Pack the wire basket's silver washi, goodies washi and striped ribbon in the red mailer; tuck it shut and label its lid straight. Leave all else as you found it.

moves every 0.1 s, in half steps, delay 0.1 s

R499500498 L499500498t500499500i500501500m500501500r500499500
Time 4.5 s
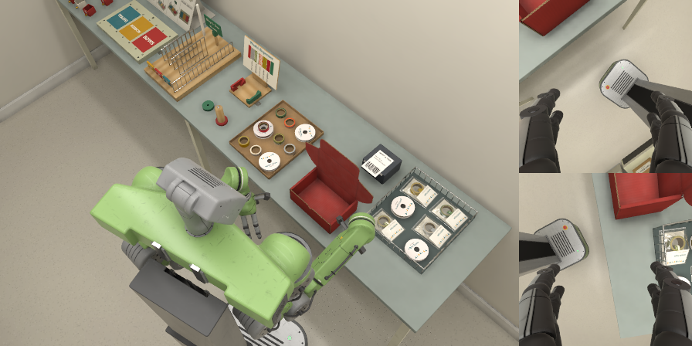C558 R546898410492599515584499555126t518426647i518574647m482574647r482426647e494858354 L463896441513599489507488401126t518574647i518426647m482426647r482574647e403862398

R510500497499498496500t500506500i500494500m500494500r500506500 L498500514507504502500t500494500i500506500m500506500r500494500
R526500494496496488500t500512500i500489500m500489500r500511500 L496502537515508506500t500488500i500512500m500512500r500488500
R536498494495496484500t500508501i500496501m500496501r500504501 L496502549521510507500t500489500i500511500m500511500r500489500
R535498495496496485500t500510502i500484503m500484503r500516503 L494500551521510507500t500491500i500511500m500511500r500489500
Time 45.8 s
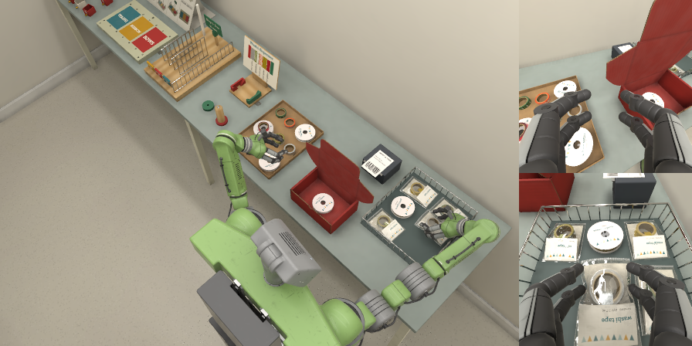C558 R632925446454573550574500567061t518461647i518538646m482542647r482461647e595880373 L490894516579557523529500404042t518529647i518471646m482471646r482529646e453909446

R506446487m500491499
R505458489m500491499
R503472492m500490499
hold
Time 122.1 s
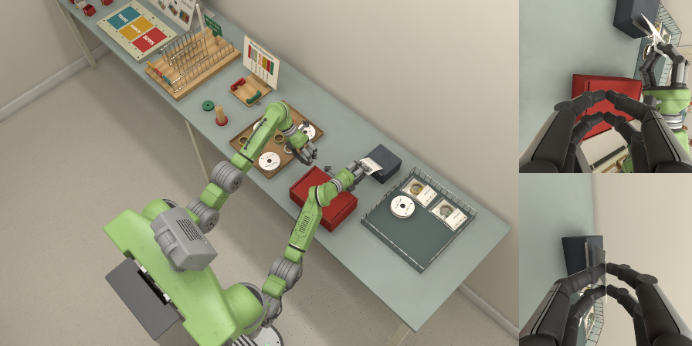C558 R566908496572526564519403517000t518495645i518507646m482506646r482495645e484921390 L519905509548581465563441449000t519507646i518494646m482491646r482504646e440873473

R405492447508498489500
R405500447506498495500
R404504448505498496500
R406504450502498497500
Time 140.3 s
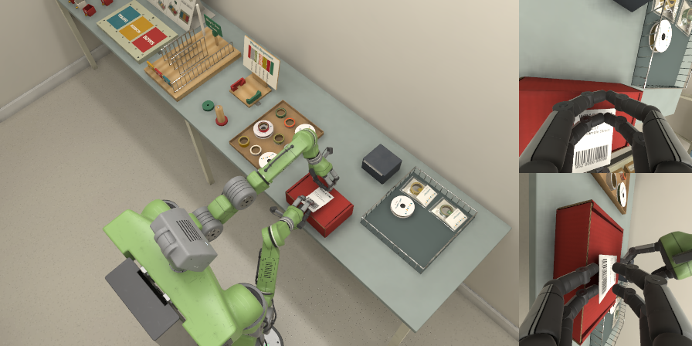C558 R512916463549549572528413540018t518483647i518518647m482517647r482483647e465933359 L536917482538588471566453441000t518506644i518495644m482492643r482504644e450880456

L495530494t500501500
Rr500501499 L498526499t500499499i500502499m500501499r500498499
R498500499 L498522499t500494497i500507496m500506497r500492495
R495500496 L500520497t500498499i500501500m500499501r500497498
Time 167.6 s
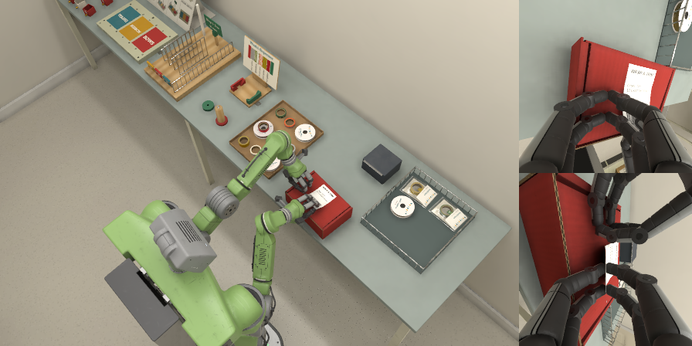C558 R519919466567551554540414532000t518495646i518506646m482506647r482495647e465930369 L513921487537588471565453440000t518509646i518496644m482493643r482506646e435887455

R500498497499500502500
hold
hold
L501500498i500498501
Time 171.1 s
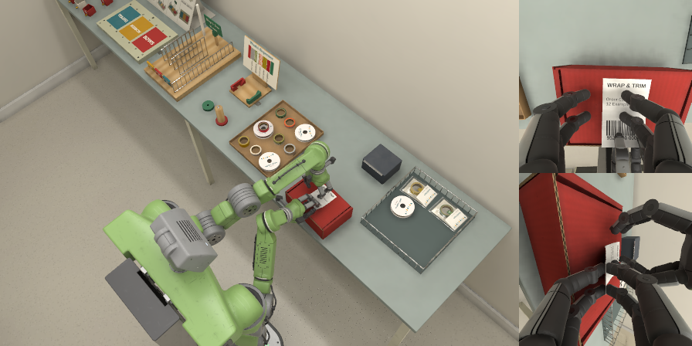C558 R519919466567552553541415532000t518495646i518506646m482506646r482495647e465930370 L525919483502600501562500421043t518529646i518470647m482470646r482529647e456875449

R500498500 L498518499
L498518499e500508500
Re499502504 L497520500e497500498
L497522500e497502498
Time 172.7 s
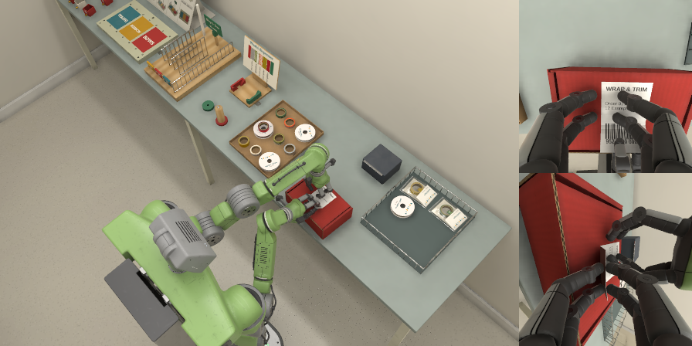C558 R519919466567552553541415532003t518490647i518509647m482509647r482491648e465930370 L525921483503600502561499421032t518525646i518477645m482477645r482521645e456874448

Rt500492499r500491498 Lt500508502i500491502m500490502r500513503
Rt500494499r500491498 Lm500490502r500513503
R500500500r500492499 L500500500500500500500t501508502i500493502m500491502
Rr500492500 Li500493502r500513503
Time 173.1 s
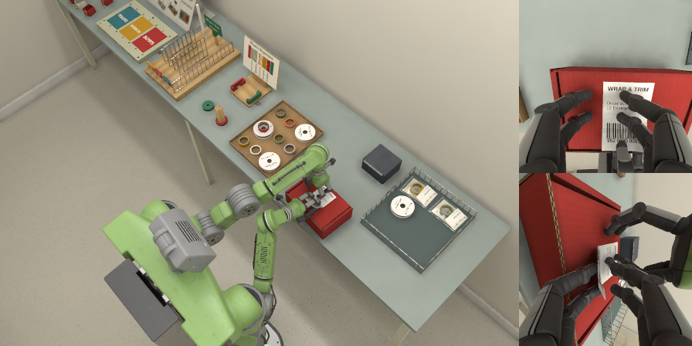C558 R520918466567552553540415533017t518482646i518515647m482515647r482487646e466929371 L525921484503600502561500421042t518529647i518471646m482471646r482527646e456873449

Lt500502500i500496500r500509501
Rt500501500 Lt500496499i500500499m500499500
Rr500492501 Lt500495499m500501500r500504501
Rt500499500r500491501 Lt500496499i500503499m500502499
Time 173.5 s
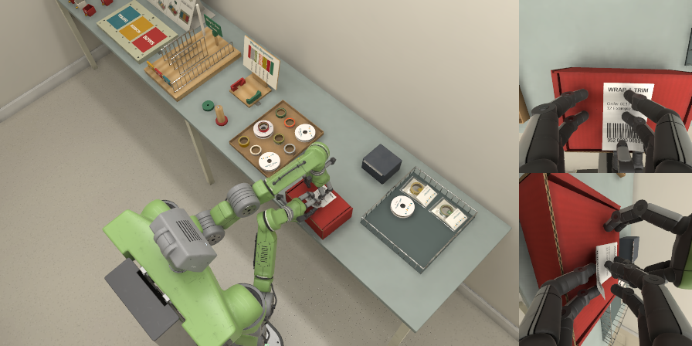C558 R520917466567552553541415533018t518481646i518515647m482515647r482486645e466929371 L525920484503600502561500421048t519532647i518467647m482467647r482534647e456873448

Rt500503499i500493498m500492497r500501500 L498506496i500503500m500503500r500501501
Rt500508497i500487495m500486494r500509497 L498510496m500503500r500501500
Rt500511496i500484493m500483492r500513495e500500497 L498514499m500503500r500499500e503522502
Rm500489495 L498518499i500501500e503526500
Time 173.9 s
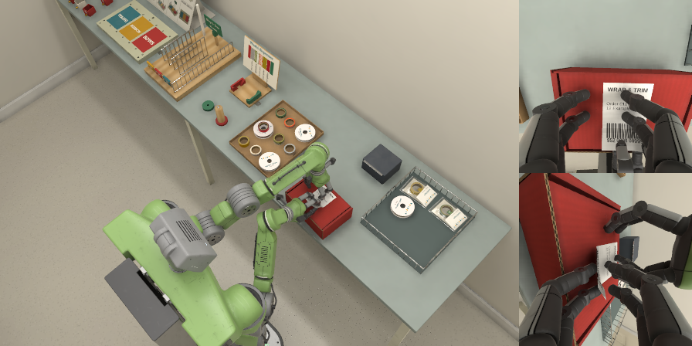C558 R520918466567552553541415533006t518485645i518506644m482506643r482490644e466929371 L525920484503600502561499421043t519529646i518470647m482469647r482534647e456874449

R497498498t500507498i500494498m500491497r500510497e500500500 L498520499r500498501e503522500
R495498496t500504499i500500501m500495499r500506498 Lm500503500r500497501
R490496493t500502500i500503502m500498500r500503499 Lm500504500r500496501
R487492491t500499500i500504502m500499500r500500499 Lr500495501
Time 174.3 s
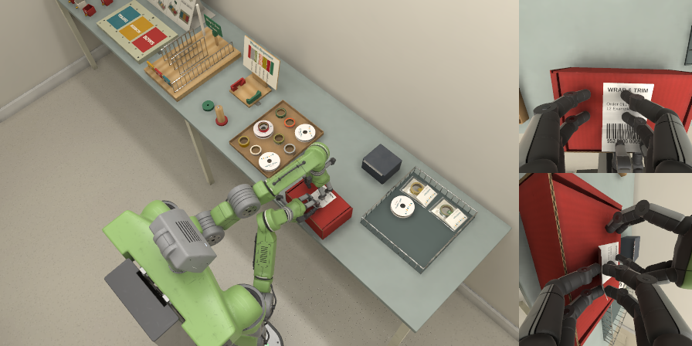C558 R519918466567552553541415533000t518487645i518502642m482505644r482491645e465929370 L525920484503600502561499421042t519529646i518471647m482469647r482534646e456875449

R484492488i500505502m500501500r500499500 Lm500505500r500494501
R481492486t500500499i500505502m500502501r500499500 Lr500494501
R479492485t500501499i500504502m500503501r500498500 Lr500494501
R479492485i500503501m500503501r500498500
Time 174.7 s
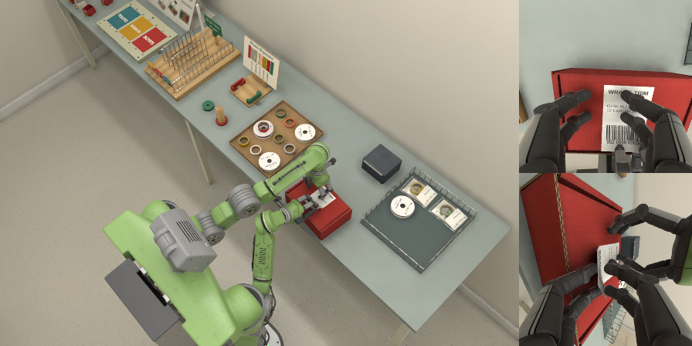C558 R517918464567552553541415533009t518482647i518507645m482506645r482489646e464930369 L526920483503600501561499421041t519529646i518472646m482472646r482530646e456875449

R479492485i500502501r500498500 Lr500496501
R482494484t500503499i500502501m500502501
R484494488 Lm500499501
R485494489 Li500498501m500497501
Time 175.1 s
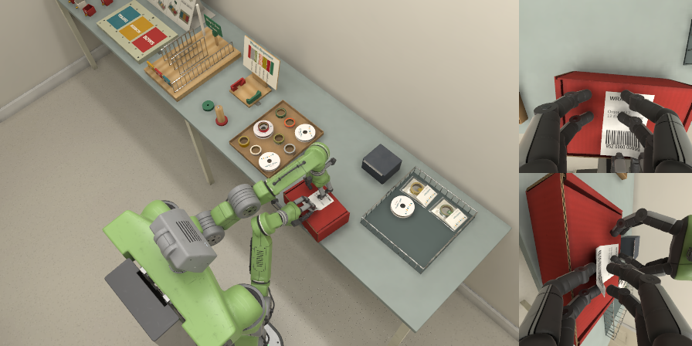C558 R514917462567552553540414532013t519481647i518510646m482509646r482486647e463930367 L526920483503600501561499421041t519529646i518472646m482475646r482526646e456875449

Rt500502499i500501500 Lr500501502
Rm500501500 Li500497501m500495501r500502502
Lr500503502
R494496495t500503499m500499500r500502499 Lm500495501r500504502
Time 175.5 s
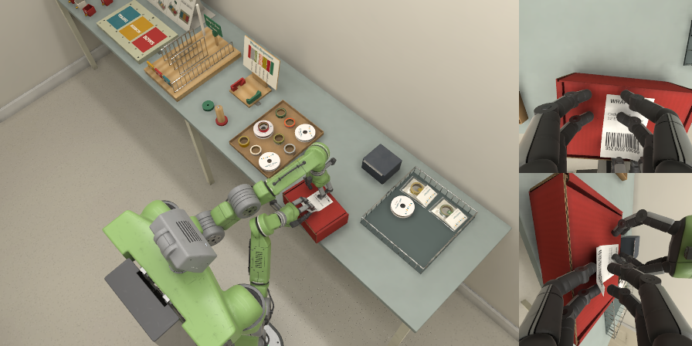C558 R514917461567552553540414532014t519481648i518511646m482509646r482485647e463930366 L526920483504600501561499421041t519529646i518472646m482474646r482525646e456875449

Ri500499500m500499500 Lm500494501
Lr500505502
Rt500503499 Li500497501m500494501r500506502
Lr500507502
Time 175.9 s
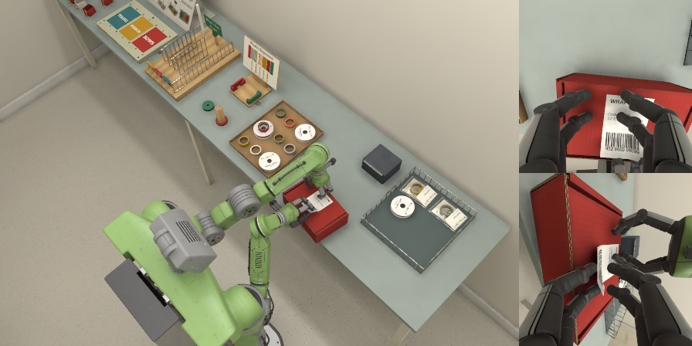C558 R513917461567552553540414532012t519482647i518510646m482509646r482485647e463930366 L526920483504600502561499421041t519529646i518472646m482473646r482525646e456875449

Li500496502m500494502
Lr500508503
Lm500495502
Lr500508502
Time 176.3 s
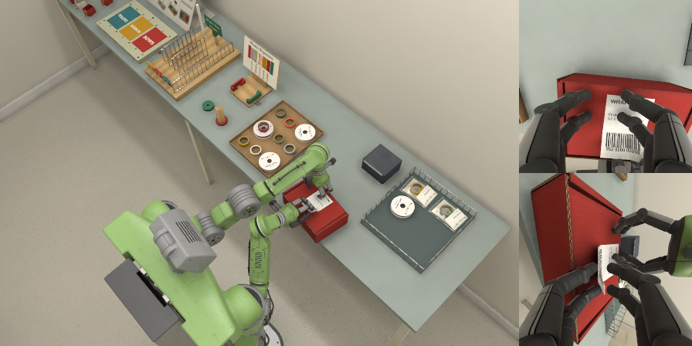C558 R513917461567552553540414532012t519482647i518510646m482509646r482487646e463930366 L526920484503600502561499421041t519529646i518472647m482471646r482526646e456875449

L496522499r500509502
L496526499
R498500499500494500500i500506501m500507501r500498501e500498500 L496528499r500510502e500526500
R498498499500486500500r500498500 Li500495501m500494501
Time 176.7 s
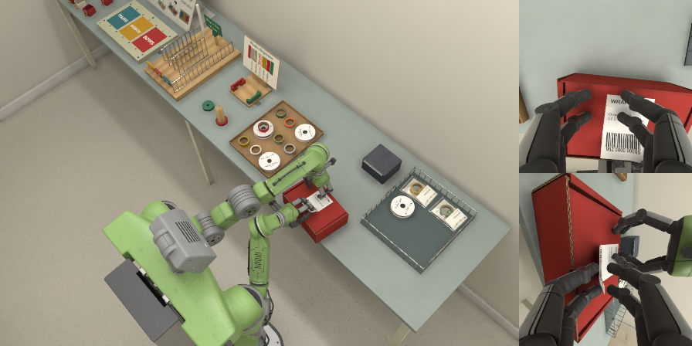C558 R513917461567552554540414533010t519484647i518510646m482509646r482487646e463930366 L525920484504600502561500421041t519529646i518472647m482472646r482527646e457876449

R500498497500480500500r500498500 Lr500511503
R498498499500478500500m500502500 Lm500493502
R498498499500480500500
R500498497500482500500 Lr500512503
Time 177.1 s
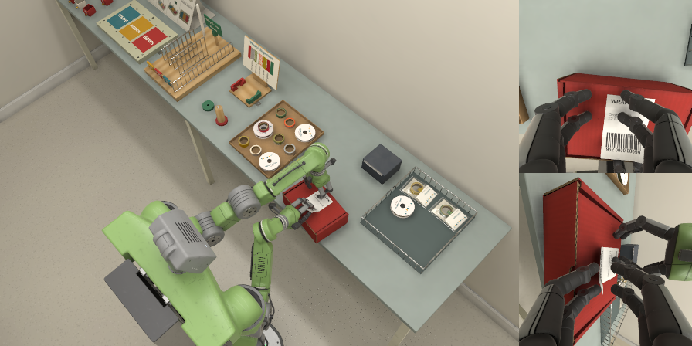C558 R512916460558552563535414538016t519484647i518516647m482515647r482485647e464931361 L525920484504600502561500421041t519529646i518472647m482472646r482527646e457876449

R497498498500486500500 Li500494501
R494496495 Lr500513503
R491492496 Lm500493502
R491492496 Lr500514503
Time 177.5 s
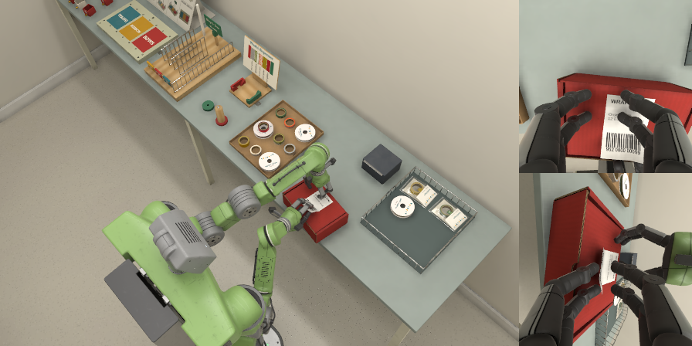C558 R511915459553552567532414541016t519484647i518516647m482515647r482485647e464931359 L525920484504600502561500421041t519529646i518472647m482472646r482527646e457876449

R491492496
R492492494 Li500494501m500492502r500515503
R495494496
Lr500516503
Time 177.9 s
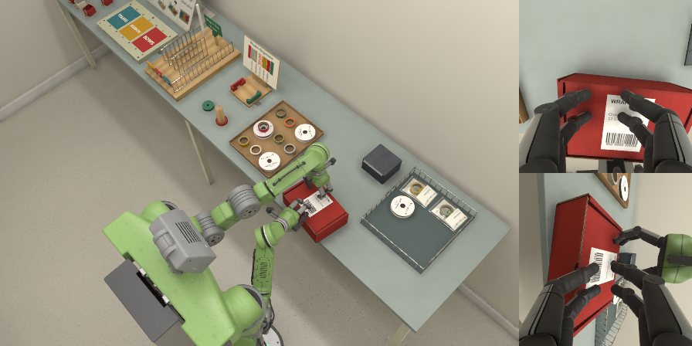C558 R509913458553552567532414540016t519484647i518516647m482515647r482485647e464931359 L525920484504600502561500421042t519529646i518471647m482472646r482527646e457876449

hold
Lr500517503
Lt500499500i500497501m500495502r500511503
R495502496500504500500 L497522498t500495500i500504500m500503501r500499502
R489504492499510502500 L497514498i500505500m500504500r500497501
